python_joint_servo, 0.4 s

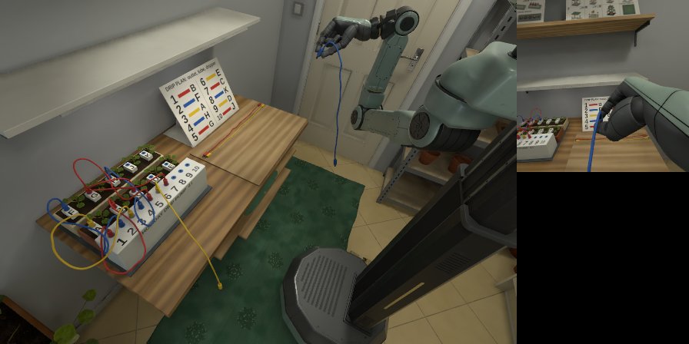R joints 62 54 126 79 -113 46, 470 -239 1304, 42 58 -69, 90 -32 28, 1, tips 20 41 148, 22 69 150, 8 54 76, -13 51 68. Torso joints 569. Base. Camera 271 674 1613, 27 -64 -72, -88 -46 9
arm.servo_j([1.086, 0.939, 2.196, 1.383, -1.967, 0.798])
arm.gripper.move(0.001)
arm.move_thumb(0.020, 0.041, 0.148)
arm.move_index(0.022, 0.069, 0.150)
arm.move_middle(0.008, 0.054, 0.076)
arm.move_ring(-0.013, 0.051, 0.068)
torso.move(0.569)
base.move(0.000, 0.000, 0.000)

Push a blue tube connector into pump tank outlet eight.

arm.servo_j([1.083, 0.939, 2.192, 1.380, -1.969, 0.796])
arm.gripper.move(0.000)
arm.move_thumb(0.021, 0.054, 0.145)
arm.move_index(0.024, 0.056, 0.146)
arm.move_middle(0.008, 0.053, 0.076)
base.move(0.001, 0.000, 0.000)
